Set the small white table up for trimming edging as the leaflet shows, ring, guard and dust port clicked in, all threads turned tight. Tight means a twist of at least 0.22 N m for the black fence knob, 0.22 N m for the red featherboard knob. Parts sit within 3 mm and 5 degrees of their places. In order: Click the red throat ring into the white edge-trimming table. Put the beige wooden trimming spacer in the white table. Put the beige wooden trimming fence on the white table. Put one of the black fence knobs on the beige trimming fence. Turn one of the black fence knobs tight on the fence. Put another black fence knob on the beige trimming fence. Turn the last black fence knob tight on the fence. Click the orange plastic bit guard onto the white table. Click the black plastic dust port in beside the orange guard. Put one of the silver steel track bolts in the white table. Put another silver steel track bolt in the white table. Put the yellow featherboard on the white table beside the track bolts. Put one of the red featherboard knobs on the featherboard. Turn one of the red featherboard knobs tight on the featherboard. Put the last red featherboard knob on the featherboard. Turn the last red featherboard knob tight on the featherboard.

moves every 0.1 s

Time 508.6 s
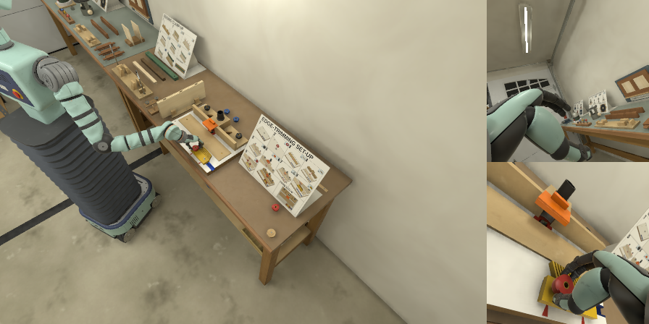C552 R443781488500600500595500531028t513523604i521564605m505565605e354730452 L168734635524561576526571435061t512497604i518424605m504424605e185727518

R500498501500509500500
R500498501500517500500
R500499501499520500500
R500499500499519500500
R500498500500512500500t509534484
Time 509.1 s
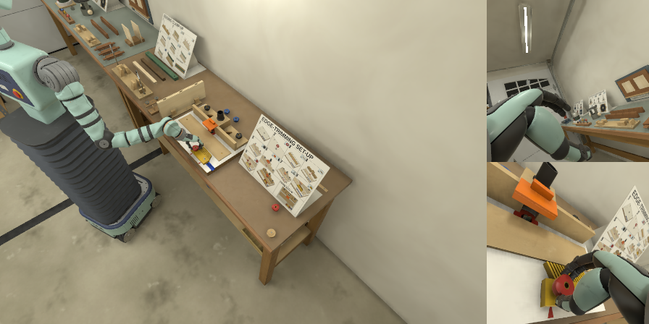C552 R443781488500600500600500505028t508524604i521563605m506565605e351734461 L168734635524561576526571434061t512497604i518424605m504424605e185727518

R500498499500505500500
Rt512533484
hold
R500499499499502500500
R500499499499510500500t512534483m498482494
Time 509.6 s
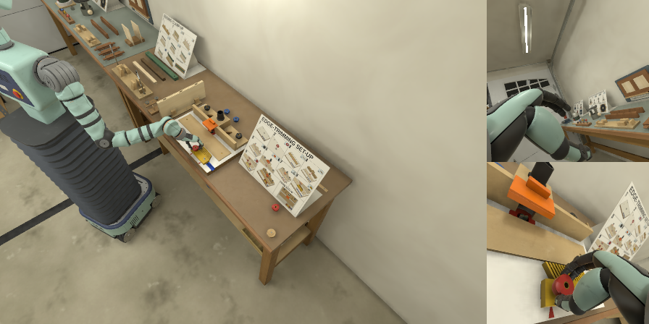C552 R443781488500600500600500498028t509524604i522563605m506565605e350735463 L168734635524561576526571435061t512497604i518424605m504424605e185727518

R500498499500517500500
R500498500500513500500
hold
hold
R500499499500501500500
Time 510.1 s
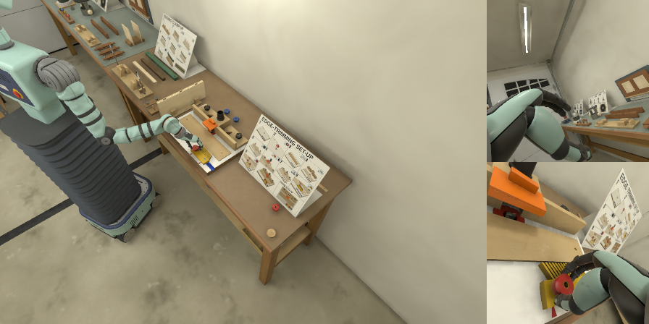C552 R443781488500600500599500484027t510524604i522563605m505564605e349736469 L169734635524561576526571434061t512497604i518424605m504424605e185727518

R500499499500503500500t512534483i496481495
R500498499500511500500
R501498499500518500500e501503519
R500499500499513500500
R500499500499505500500t512534482m499484495
